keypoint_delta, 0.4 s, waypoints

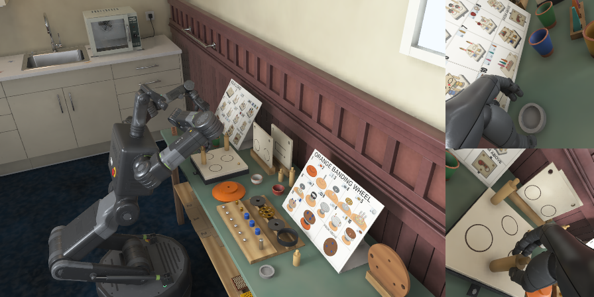R -143 992 1664, 6 98 -18, 96 -1 29, 17, tips 15 31 124, 24 64 125, 6 63 125, -10 43 56, -22 42 51. L -173 1075 2189, 0 100 0, -84 0 55, 69, tips 15 -5 124, 24 -89 125, 6 -89 125, -10 -41 66, -22 -39 60. Base. Camera 1120, -2 51 86, 100 4 0

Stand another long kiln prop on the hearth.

R500504500496500499504500502t500499500i500501500m500501500r500500500l500500500 L500500500496500502504500497t500501500i500499500m500501500r500500500l500500500 B500500500
